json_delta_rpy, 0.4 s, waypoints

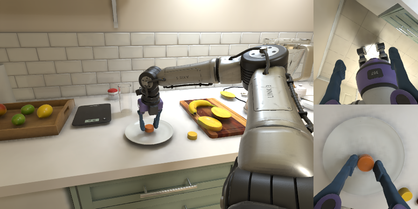R 456 -575 42, 16 -13 -98, -61 -79 1, 38. L 445 -3 259, 0 0 -100, 0 -100 0, 100. Camera 91 -77 393, 51 -77 -39, -83 -55 0

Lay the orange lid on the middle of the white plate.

{"right": {"position": {"x": -0.4, "y": 0.3, "z": -14.1}, "rotation": {"roll": 0.0, "pitch": -0.2, "yaw": 0.1}, "grip": 0.28}, "left": {"position": {"x": -0.1, "y": 0.2, "z": 0.0}}}
